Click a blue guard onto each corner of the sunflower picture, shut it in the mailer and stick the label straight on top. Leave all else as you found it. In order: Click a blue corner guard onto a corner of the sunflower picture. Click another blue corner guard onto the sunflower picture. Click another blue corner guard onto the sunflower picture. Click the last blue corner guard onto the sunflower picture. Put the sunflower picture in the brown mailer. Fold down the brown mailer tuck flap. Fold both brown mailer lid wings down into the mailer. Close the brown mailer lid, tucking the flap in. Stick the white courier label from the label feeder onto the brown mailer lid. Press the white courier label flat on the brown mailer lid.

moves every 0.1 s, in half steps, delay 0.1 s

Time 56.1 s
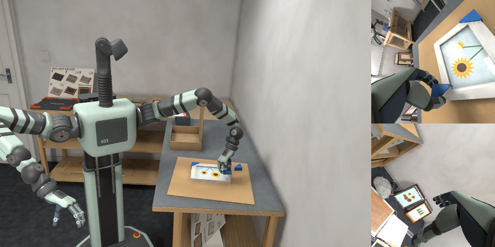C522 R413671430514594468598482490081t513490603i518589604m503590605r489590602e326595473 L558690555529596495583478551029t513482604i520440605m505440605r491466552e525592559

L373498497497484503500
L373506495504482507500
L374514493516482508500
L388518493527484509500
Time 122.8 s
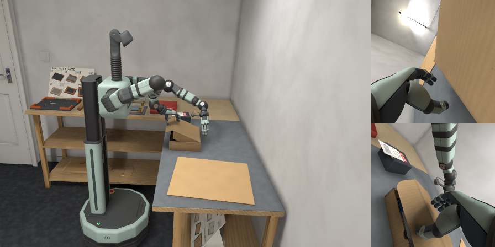C522 R488676676523597512585474547060t513503604i517576606m504576605r489575602e467593608 L543696672519596477507522597050t512492604i520429605m505430605r491466556e476630730

R500504502 L480524502
R504512500 L476512499
R510520499t500501501 L480504500
R516522500 L488502501
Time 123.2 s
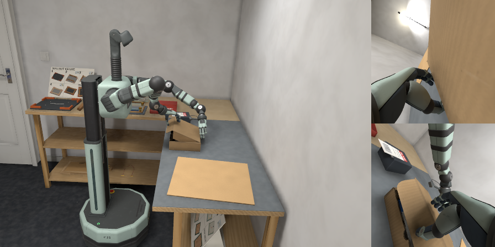C522 R489678676523597512585474547061t513502604i517576606m504576605r489575602e468595607 L540699672519595477507522597050t512492604i520429605m505430605r491466556e476628732

R522520499
R526516499t499504500
R526510499t498506500
R526506499t496507500
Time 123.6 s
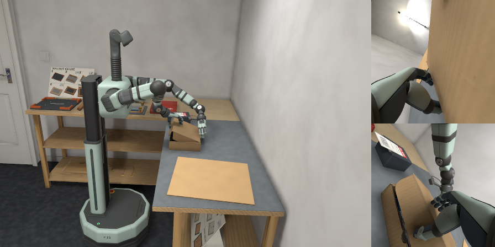C522 R494682676522597512585475547066t515497604i517576606m504576605r489575602e469600604 L540699672519595477507522597050t512492604i519429605m505430605r491466556e476628732

R522502499t495509501 Li502501500
Rt494512501
R506498499t494513501
Rt493514500
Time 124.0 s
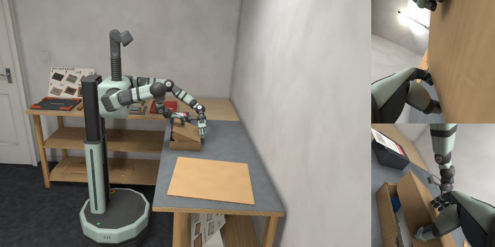C522 R497682676522597512585475547065t516498604i517576606m504576605r489575602e469601602 L540699672519595477506522597050t512492604i519429605m505430605r491466556e476628732

Rt493514500
Rt493514500
hold
Rt494512500 Li502500500
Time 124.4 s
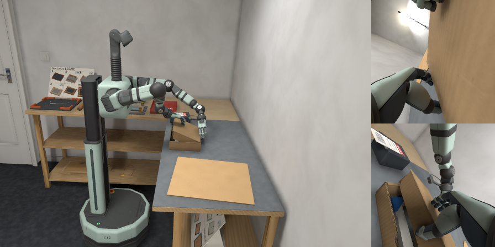C522 R497682676522597512585475547060t513503604i517576606m504576605r489575602e469601602 L540699672519595478506522597050t512492604i519429605m505430605r491466556e476628732

hold
hold
Li503501500
hold
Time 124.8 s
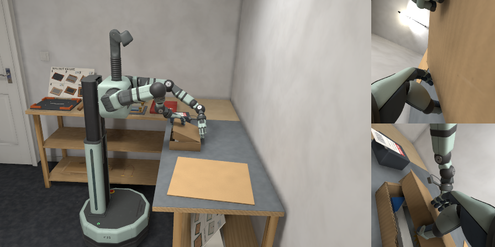C522 R497682676522597513585475546059t512504605i517576606m504576605r489575602e469601602 L540699672519595478506522597050t512492604i520429605m505430605r491466556e476628732

Rt495509499
hold
Rt495508499
Rt496507500
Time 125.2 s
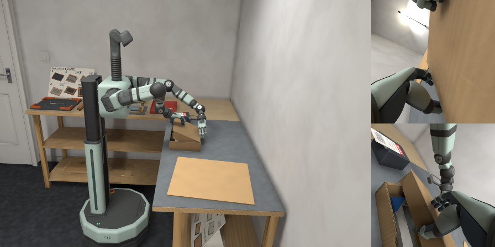C522 R497682676522597513585474546058t512505604i517576605m504576605r489575602e469601602 L540699672519595478506522597050t512492604i520430605m505430605r491466556e476628732

R500502500
R500512500t496506500e505520494
R498520500e508526499
R498526500498500502500t497506500e508526499 Li501500500
R494522501495500507500t497506500e507514509
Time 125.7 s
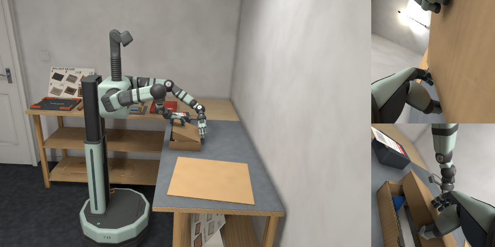C522 R496684676523597513585474546059t512504604i517577605m504576605r489575602e470604602 L540699672519595478506522597050t512492604i520430605m505430605r491466556e476628732

R487512505490500519500t497506500i501498500
R481506506485500528500m500498501
R479506508480498534500i501496500
R477510507480498536500t499506501m501497501r500499500
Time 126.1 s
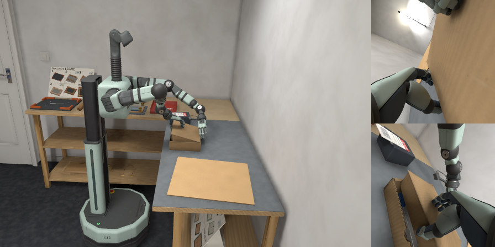C522 R494687677510599506588489547064t512503604i517579605m503580605r489575602e470601607 L540699672519596478506522597050t512492604i520430605m505430605r491466556e476628733

R479514504482498532500t501511500i500493501m501495500r500497500
R482520502487500527500t502513500i500492501m500495500
R486522500490500515500t502495499i500501500m500497500r500501500
R492520501495500507500r500503500
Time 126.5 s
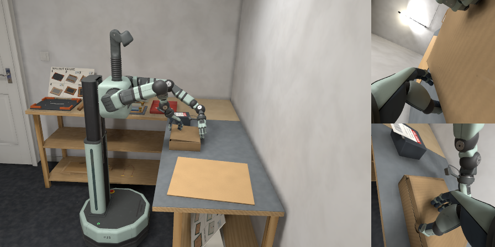C522 R490690677489599495587512547048t512514605i518573606m503576605r489573602e471600612 L540699672519595477506522597050t512492604i520429605m505430605r491466556e476628733

R496512500
R496504500t500495500i500502500 Li501500501
hold
hold
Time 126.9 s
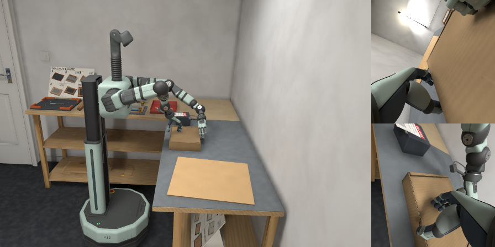C522 R490692677488599494587514547060t513503604i518576605m503576605r489576602e471601613 L540699672519595477506522597050t512492604i520428606m505430605r491466556e476628733

R496486500t500504500i500496500m500497500r500497500 L500492500t500496500i500503500m500503500
R496470500t500505500i500495500m500495500r500494500 L508478501t500494500i500506499m500505500
R499456494502498496500t500505500i500495500m500495500 L508452503502500498500i500509499m500505500
R500452484503496488500t500505500i500495500m500495500r500495500 L501428510502496496500t500495500i500504499m500505500
R504456462509492475500t500504500i500495500m500495500r500495500e481488435 L483426528503490490500t500496500i500504500m500505500
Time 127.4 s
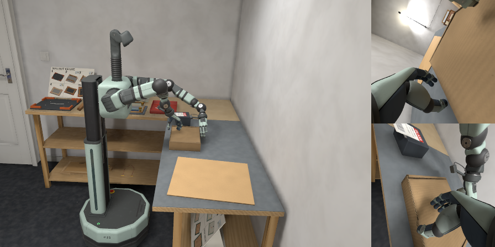C522 R490687677489599494587513548052t513507604i518572605m503572605r489571602e470598611 L541695673519596478507521597041t512487604i520434605m505434605r491466556e476626732

R507462442514490463500t500504500i500495500m500495500r500495500e475506401 L464436552506484487500t500498500m500502500
R509472423515488459500t500504500i500495500m500495500r500495500e463528369 L449454575506476485500t501488498i499507499m500506498r500500498
R512478409512484461500t500504500i500495500m500495500r500495500 L441468590506472487500t500499500i500501500m500501500r501500500
R515480401506482468500t500504500i500495500m500495500r500495500 L439476598503470492500t500493499i499504499m500504499r500500499e447428574
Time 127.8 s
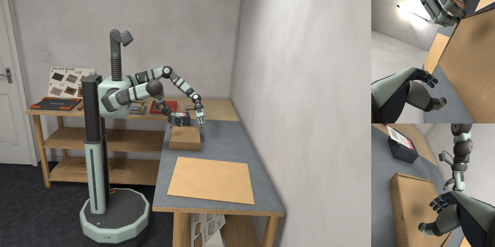C522 R492679664515599504582486555040t513512604i518565605m503565605r489565602e460601584 L535681686532594485494517598028t513480604i520440605m505439604r491466555e468597746

R518482397499484476500t500504500i500495500m500495500r500495500 L439476598502470498500t500504501i500498501m500498501r500500501e443444576
R520482398492484485500t500504500i500495500m500495500r500495500 L440478600500472502500t500503501e441454572
R522480398487484490500t500504500i500495500m500495500r500495500 L440478600498472504500
R522478398485484494500t500504500i500495500m500495500r500495500 L442476602497470506500
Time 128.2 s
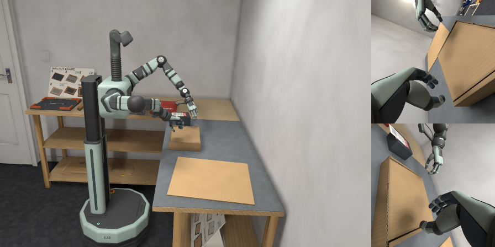C522 R497674643529595505572474565030t513517605i518559605m503559605r489559602e439611560 L523676707536593494474517595030t513482604i520439605m505439605r491466556e455586762

R522480398486484496500t500504500i500495500m500495500r500495500 L442476600497470506500
R520480400486486496500t500505500i500495500m500495500r500495500 L442476598498468504500
R519482406486488496500t500505500i500495500m500495500r500495500 L443478594498468502500e421474543
R515484419486490496500t500505500i500495500m500495500r500495500 L450480581500472500500
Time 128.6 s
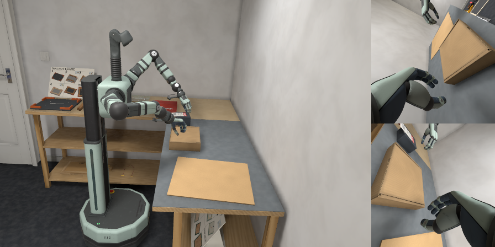C522 R502670621533595499563479574019t513521605i518554605m503554605r489553602e424616552 L511671729534594500452518586032t513483605i520439606m505438605r491466556e438580774

R513486435488492499500t500505500i500495500m500495500r500495500 L462486564500478500500
R508490463t500505500i500495500m500495500r500495500 L480492536500486500500
Rt500505500i500494500m500495500r500495500
R500500500t500505500i500494500m500495500r500495500 L500500502
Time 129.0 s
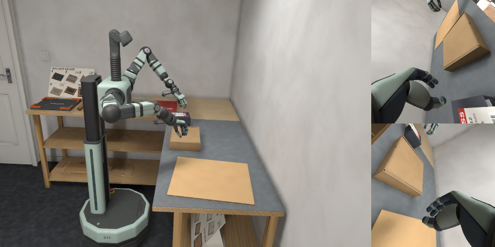C522 R505668610534594495559483579008t513527605i518548606m503548605r489547602e420618551 L505669740535594504441519578032t513483605i520439606m505438605r491466556e430578777

R498500500t500505500i500495500m500495500r500495500
Rt500505500
Rt499505500
Ri500498500
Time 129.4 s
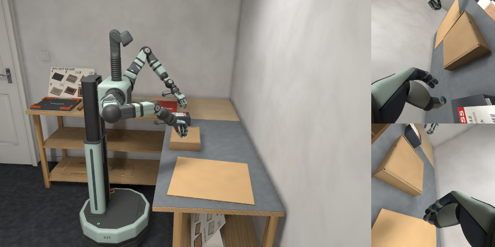C522 R505668610534594495559483579000t513532605i518543606m503542605r489542602e420618551 L505669740534594504441518578032t513483605i520439606m505438605r491466556e430577777

Rt501510497i499494498m500497499
Rt502518492i499489495m501495497
Rt503520491i499488495m501494497
Rt502511496i499492497m500497499
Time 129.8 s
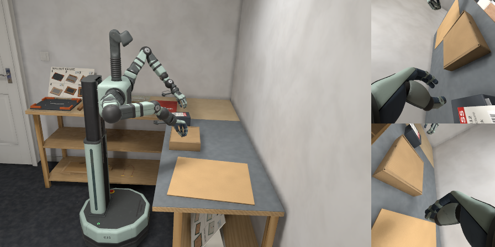C522 R505668610534594495559483579000t512538604i519541605m504541605r489542602e420618551 L505669740534594504441518578032t513483605i520439606m505438605r491466556e430577777

Rt501503499i498497499m500499500
R498498502t500498500i497500500m499500500
R498498504t500498500i499500500
Rt500501499i500499499
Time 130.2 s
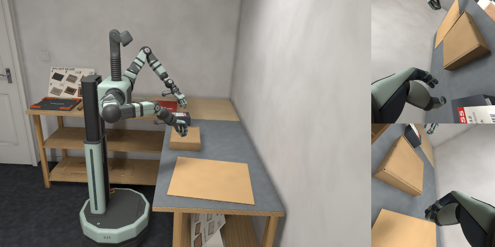C522 R505668610534594495559483579000t512535604i518542606m503541605r489542602e420617551 L505669740534594504441518578032t513483605i520439606m505438605r491466556e430577777

Rt501503499i500498499
hold
R498498500
B496499502
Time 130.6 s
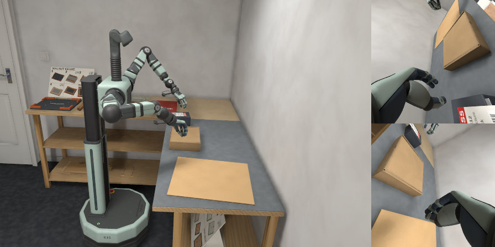C522 R505668610534594495559483579000t512536604i519542605m503541605r489542602e420617551 L505669740534594504441518578032t513483605i520439606m505438605r491466556e430577777

B485496509
B470491519
B457486527
B449484531
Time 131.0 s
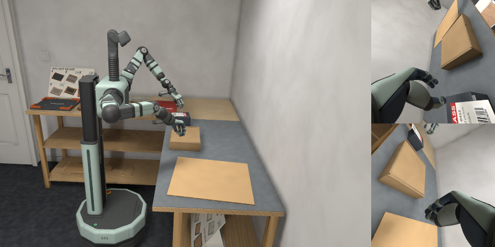C522 R498668613534594496556483581000t512536604i519542605m503541605r489542602e415618549 L492669743534594506437518575032t513483605i520439606m505438605r491466556e413577776

L490494496 B449484531
B456486527
B469490519
B485495510
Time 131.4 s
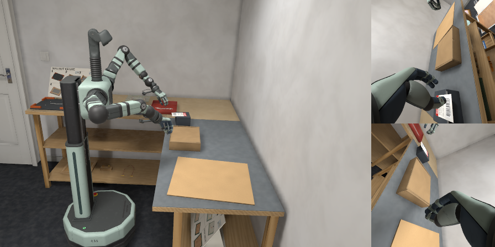C522 R481668615535594499549482585000t512536604i519542605m503541605r489542602e407617546 L465668744534594509431518570032t513483605i520439606m505438605r491466556e388578772

hold
hold
hold
hold
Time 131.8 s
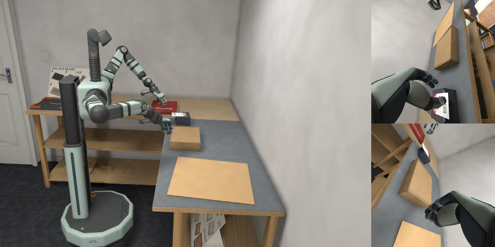C522 R484669616534594499549483586000t512536604i519542605m503541605r489542602e407617546 L467669745533594509431518570032t513483605i520439606m505438605r491466556e387578771

hold
hold
hold
hold
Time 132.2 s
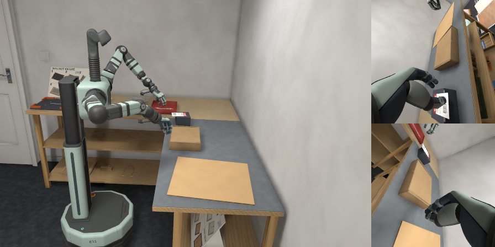C522 R482668615534594500549483586000t512536604i519542605m503541605r489542602e407617546 L465668744534594509431518570032t513483605i520439606m505438605r491466556e386577771

hold
hold
L504502507483488504500
L516506516464474505500
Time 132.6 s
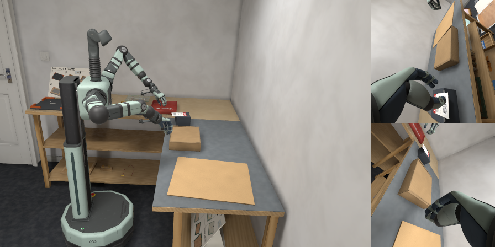C522 R482668615534594499549483586000t512536604i519542605m503541605r489542602e407617546 L466669744532594506429520567032t513483605i520439606m505438605r491466556e386579772

L526512527445460505500
L531516534434454502500
L531518534429452495500
L527518532433452487500
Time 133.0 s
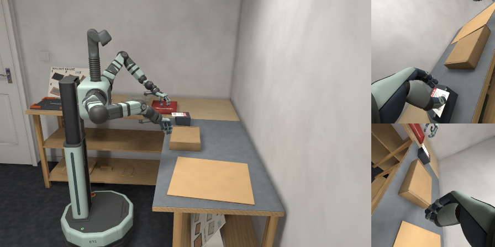C522 R483668616534594499549483586000t512536604i519542605m503541605r489542602e407617546 L473672749534590474413541528032t513483605i520439606m505438605r491466556e384594784

L522516528442456484500
L516512520457466483500
L507506512476480488500
hold
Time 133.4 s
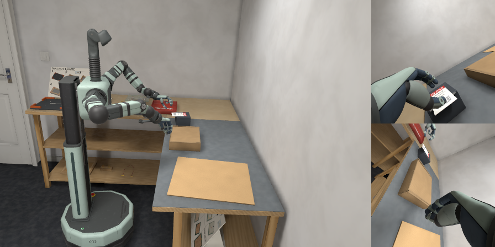C522 R482668616534594499549483586000t512536604i519542605m503541605r489542602e407617546 L477675753551575457416553491032t513483605i520439606m505438605r491466556e382610790

hold
L499498498
hold
hold
hold
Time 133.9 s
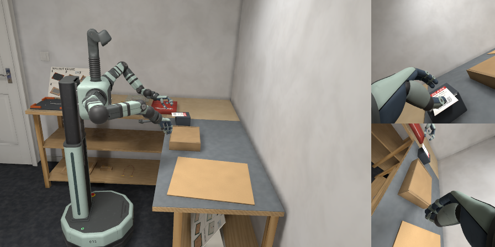C522 R482668616534594499549483586000t512536604i519542605m503541605r489542602e407617546 L478674753552574457416553490032t513483605i520439606m505438605r491466556e382610790

L502522500500500490500
L506546501503500478500
L509562504505498472500
L512558503504498474500
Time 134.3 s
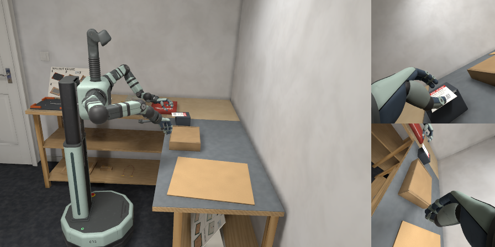C522 R482668616534594499549483586000t512536604i519542605m503541605r489542602e407617546 L480682753561568459423563491032t513483605i520439606m505438605r491466556e389619790

L516542502502500482500
L520522501500500492500
L522510501
L520508501
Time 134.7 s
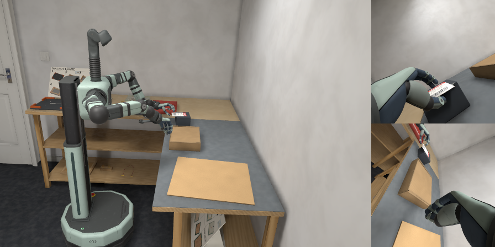C522 R482668616534594499549483586000t512536604i519542605m503541605r489542602e407617546 L484688754566563459429569491032t513483605i520439606m505438605r491466556e397627787

hold
hold
L498500501
hold
Lt500497500i500503500m500502500
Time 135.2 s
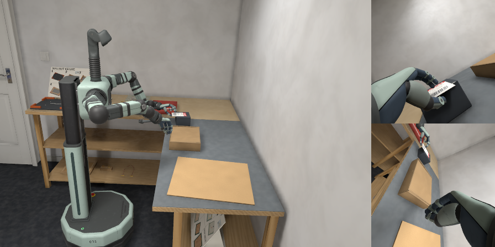C522 R482668616534594499549483586000t512536604i519542605m503541605r489542602e407617546 L486689754566563459428569491032t513483605i520439606m505438605r491466556e398628786

Lt500494500i500506500m500505500
hold
Lt500494500i500506500m500505500
Rt500502499 L498498500t500495500i500506500m500505500
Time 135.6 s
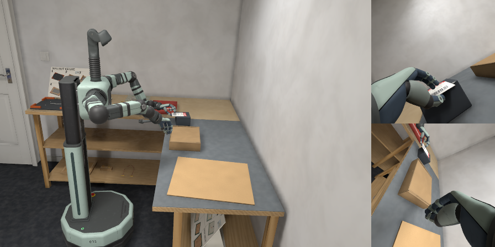C522 R482668616534594499549483586000t512536604i519542605m503541605r489542602e407617546 L486689754566563459428569491021t513477605i520444606m505443605r491466556e399628786

Lt500496500i500506500m500505500
Lt500495500i500506500m500505500
Lt500495500i500506500m500505500
Lt500495500i500507500m500505500
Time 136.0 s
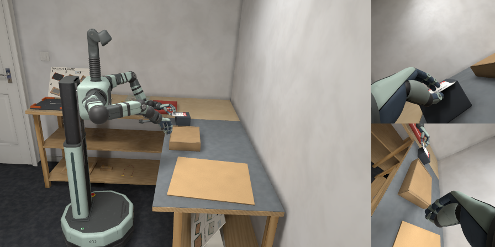C522 R482668616534594499549483586000t512536603i519542605m503541605r489542602e407617546 L486689754566563459428569491009t513472605i520451606m505449605r491466556e399628786

Lt500495500i500507500m500505500
Lt500494500m500505500
Lt500494499m500500499
Lt500494498i499504499m500503498r500500499
